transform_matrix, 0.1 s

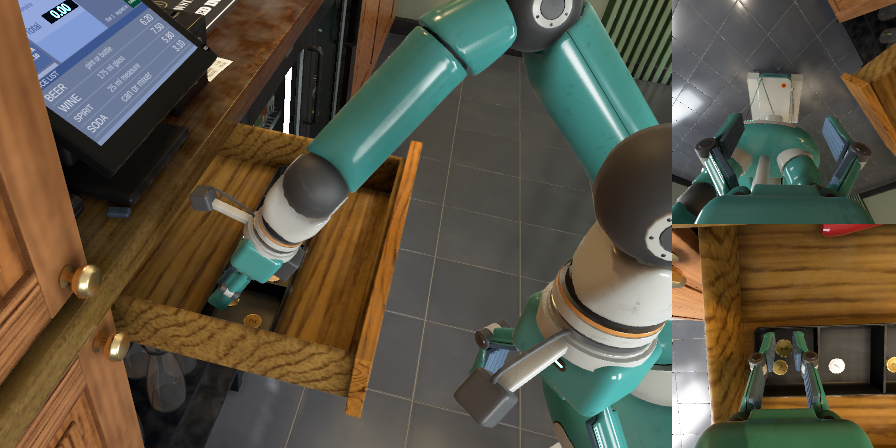R 515 -473 47, 34 -33 -88, -70 -72 0, 22. L 432 -73 245, 0 0 -100, 0 -100 0, 96. Camera 715 33 650, -44 -61 -66, -85 52 9
right matrix: 0.631 -0.699 0.337 0.515 -0.617 -0.716 -0.328 -0.473 0.470 -0.001 -0.882 0.047; gripper: 0.022
left matrix: 1.000 -0.001 -0.002 0.432 -0.001 -1.000 -0.001 -0.073 -0.002 0.001 -1.000 0.245; gripper: 0.096

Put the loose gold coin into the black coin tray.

right matrix: 0.639 -0.693 0.336 0.510 -0.615 -0.721 -0.319 -0.469 0.463 -0.002 -0.886 0.027; gripper: 0.014
left matrix: 1.000 -0.001 -0.001 0.433 -0.001 -1.000 -0.001 -0.073 0.000 0.001 -1.000 0.244
